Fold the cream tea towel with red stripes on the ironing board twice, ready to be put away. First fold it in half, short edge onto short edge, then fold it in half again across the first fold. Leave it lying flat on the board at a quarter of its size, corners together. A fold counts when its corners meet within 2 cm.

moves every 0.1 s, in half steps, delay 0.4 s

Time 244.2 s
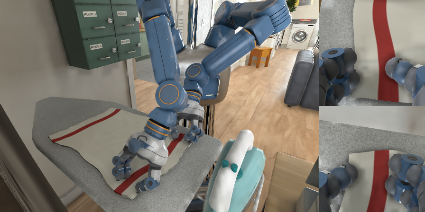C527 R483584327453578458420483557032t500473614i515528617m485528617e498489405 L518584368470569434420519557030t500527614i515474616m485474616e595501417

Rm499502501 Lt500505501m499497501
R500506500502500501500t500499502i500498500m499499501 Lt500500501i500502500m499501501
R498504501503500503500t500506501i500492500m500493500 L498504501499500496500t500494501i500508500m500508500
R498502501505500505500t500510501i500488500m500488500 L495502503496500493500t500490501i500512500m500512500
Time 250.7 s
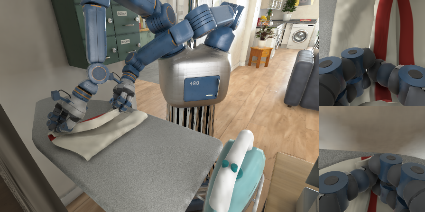C527 R416574371443566451425482563000t500494611i516506613m483510615e457467427 L457575408470562428422528556000t500508611i515494613m484489615e540504434

hold
hold
hold
R511482499 L510480503
R524464496 L518460501
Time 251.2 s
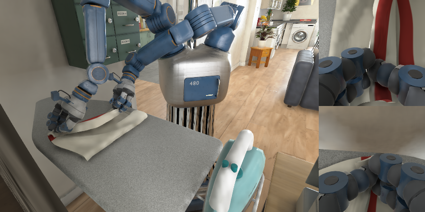C527 R416574371443566451425482563000t500494611i516506613m483510615e457467427 L457575407470562428422528556000t500508611i515494613m484489615e540504434

R539446494 L528440497
R548438491 L534432497
R550436485 L540428493
R552438479 L543430487e550450477
R555440474 L545434482500500500500e557456477
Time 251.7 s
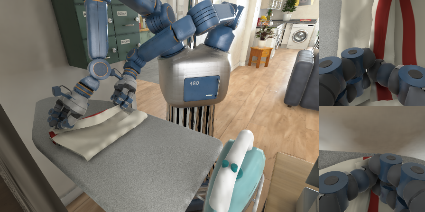C527 R421568371443566451425482563000t500494611i516506613m483510615e460461428 L461568407470562428422527556000t500508611i515494613m484489615e543497431

R558444471 L548438476
R560454465 L554446470
R558464463 L555458468
R554476465 L551474469
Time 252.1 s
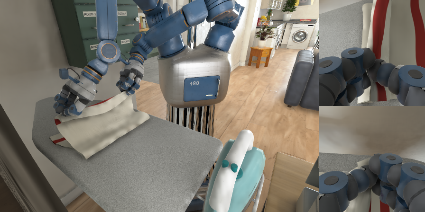C527 R432554366443566451425482563000t500494611i516506613m483510615e469450430 L470553405469562428422527557000t500508611i515494613m484489615e554486426

R544486471 L541486472
R523494484 L523494484
hold
hold
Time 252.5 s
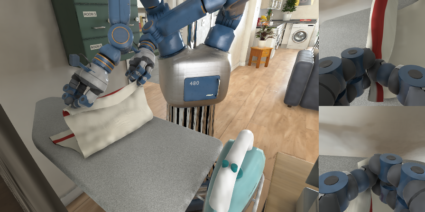C527 R445546359443566451425482563000t500494611i516506613m483510615e477446429 L481543399469562428422527557000t500508611i515494613m484489615e567478423

hold
hold
hold
R484508512 L484510512
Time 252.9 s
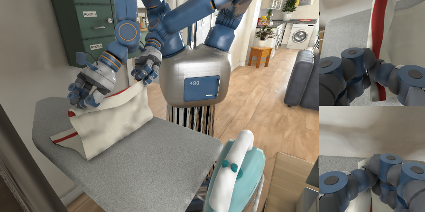C527 R448545357443566451425482563000t500494611i516506613m483510615e479446429 L484543396470562428422527556000t500508611i515494613m484489615e570477423

R466518526 L466520526
R450528536 L450532536
R442536542 L445542540e438540514
R442546544 L447550541e439546516
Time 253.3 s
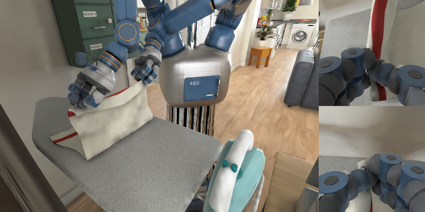C527 R447546358443566451425482563000t500494611i516506613m483510615e478447429 L483544397469562428422527557000t500508611i515494613m484489615e569478423

R445552540 L450556538e440546520
R450556538 L453562534e444552522
R453558534 L458566532e450550523
R460558530 L465566528e456550523
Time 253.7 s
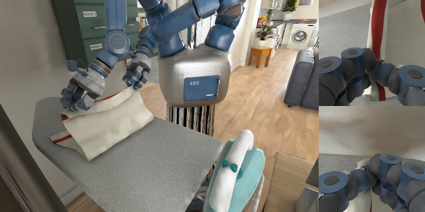C527 R435554366443566451425482563000t500494611i516506613m483510615e471450429 L472552405470562428422527556000t500508611i515494613m484489615e556486426

R465554528 L473558523
R473544521 L481548517
R481532515 L487538511
R490516507 L492520506
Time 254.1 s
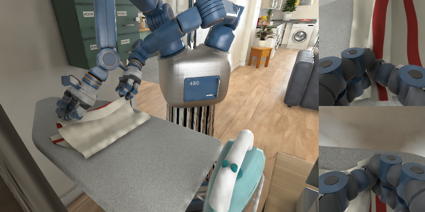C527 R425567373443566451425482563000t500494611i516506613m483510615e462459428 L463567412470562428422528556000t500508611i515494613m484489615e544497431

hold
hold
L502498501
hold
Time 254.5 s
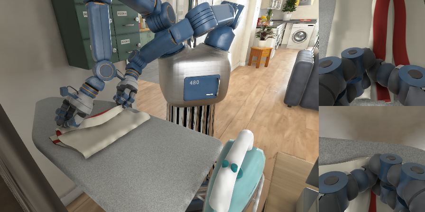C527 R420574376443566451425482563000t500494611i516506613m483510615e457465427 L459575414470562428422528556000t500508611i516494613m484489615e540503434

hold
R500504500 L490506506
R498514499 L478514510
R494520498 L470518512
R491520495 L465518507
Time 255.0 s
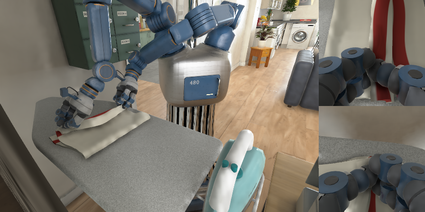C527 R420574376443566451425482563000t500494611i516506613m483510615e457465427 L459575414470562428422527556000t500508611i516494613m484489615e540503434

R491516493 L465516500
R492512491 L471514494
R494510492 L479510492e480504519
R495508495 L489508495e485492515
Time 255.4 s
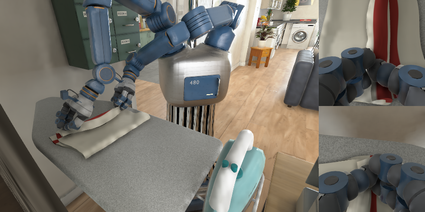C527 R419577376443566451425482563000t500494611i516506613m483510615e456468426 L454578416470562428422528556000t500508611i516494613m484489615e535506438

L495502496
R500502500 L498502499
hold
hold
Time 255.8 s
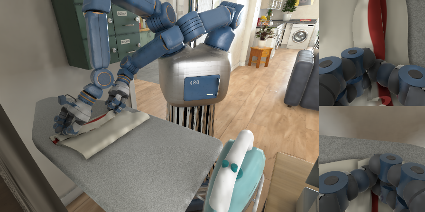C527 R418580374443566451425482563000t500494611i516506613m483510615e456471425 L449581414470562428422528556000t500508611i516494613m484489615e530507443

hold
R497496503 L492496506
R492494506 L483494510
R490498507 L480498511
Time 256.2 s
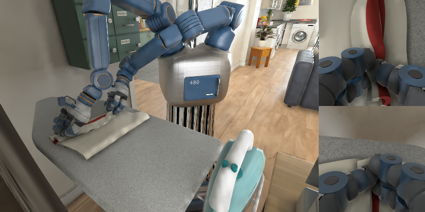C527 R418581374443566451425482563000t500494611i516506613m483510615e456471425 L448581414470562428422528556000t500508611i516494613m484489615e530508443

R491502508 L485502510
L492500506
L498500501
R500498500
